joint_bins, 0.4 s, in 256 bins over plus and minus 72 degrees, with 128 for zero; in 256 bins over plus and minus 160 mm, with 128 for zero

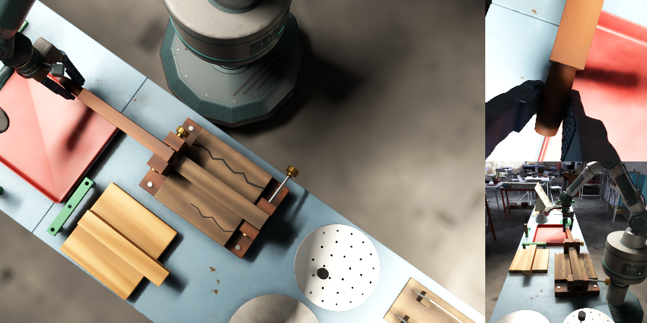R joints 110 30 108 26 55 43, -47 -482 54, 39 4 -92, 17 -99 3, 25. Torso joints 79. Base. Camera 437 -390 1314, -6 6 -100, 71 71 0

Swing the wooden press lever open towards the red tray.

128 130 127 128 129 128 83 128 128 128 128
